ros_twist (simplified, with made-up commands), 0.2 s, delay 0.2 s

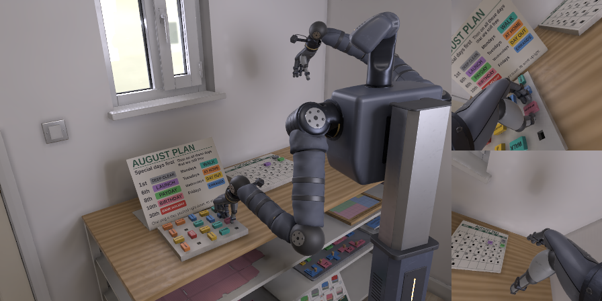R 614 -55 516, 0 0 -100, 100 0 0, 96, tips 15 -12 123, 21 106 124, 4 106 125, -13 107 122, -28 104 102. L 328 414 45, 7 1 -100, -97 -25 -7, 29, tips 15 -25 124, 24 -68 125, 7 -69 125, -10 -40 66, -22 -39 59. Base. Camera -792 725 745, 90 -26 -34, -29 -95 -6

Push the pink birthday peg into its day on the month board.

right_twist: {linear: {x: 0.000, y: 0.000, z: 0.000}, angular: {x: 0.00, y: 0.00, z: 0.00}}
right_gripper: {position: 0.096}
right_thumb: {thumb_x: 0.000, thumb_y: 0.000, thumb_z: 0.000}
right_index: {index_x: 0.000, index_y: 0.000, index_z: 0.000}
right_middle: {middle_x: 0.000, middle_y: 0.000, middle_z: 0.000}
right_ring: {ring_x: 0.000, ring_y: 0.000, ring_z: 0.000}
right_little: {little_x: 0.000, little_y: 0.000, little_z: 0.000}
left_twist: {linear: {x: 0.001, y: 0.003, z: -0.001}, angular: {x: 0.00, y: 0.00, z: 0.00}}
left_gripper: {position: 0.017}
left_thumb: {thumb_x: 0.001, thumb_y: -0.013, thumb_z: 0.000}
left_index: {index_x: 0.000, index_y: 0.012, index_z: 0.000}
left_middle: {middle_x: 0.000, middle_y: 0.007, middle_z: 0.000}
left_ring: {ring_x: 0.000, ring_y: 0.000, ring_z: 0.000}
left_little: {little_x: 0.000, little_y: 0.000, little_z: 0.000}
cmd_vel: {linear: {x: 0.000, y: 0.000}, angular: {z: 0.00}}
